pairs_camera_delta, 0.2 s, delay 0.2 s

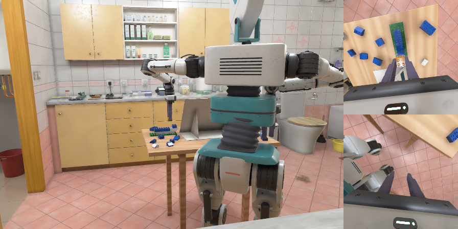R 512 111 1311, 1 98 20, 86 -11 50, 46. L -14 27 1723, 1 98 19, -17 -18 97, 30. Base. Camera 475, -1 -98 -19

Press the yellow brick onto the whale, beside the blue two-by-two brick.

R: position x=+0 y=+0 z=+0 | L: position x=-2 y=+18 z=+5 rotation rx=+0.4 ry=-1.9 rz=-0.6 grip=-30 | base forward=+0 left=+0 turn_left=+0.0
